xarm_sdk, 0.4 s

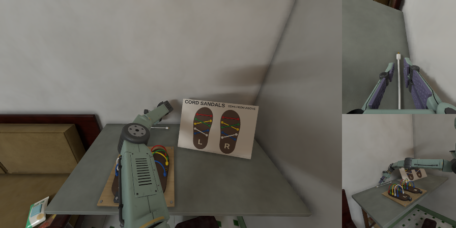R 966 239 51, 27 64 -72, 94 -1 34, 23. Base. Camera 245 6 609, 84 6 -54, 7 -100 0
arm.set_servo_cartesian([965.9, 238.6, 50.9, 154.5, -37.3, 105.3])
arm.set_gripper_position(163)
base.move(0.0, 0.0, 0.0)

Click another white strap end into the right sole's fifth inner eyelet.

arm.set_servo_cartesian([970.7, 260.9, 40.5, 154.5, -37.3, 105.8])
base.move(-0.2, 0.0, 0.0)
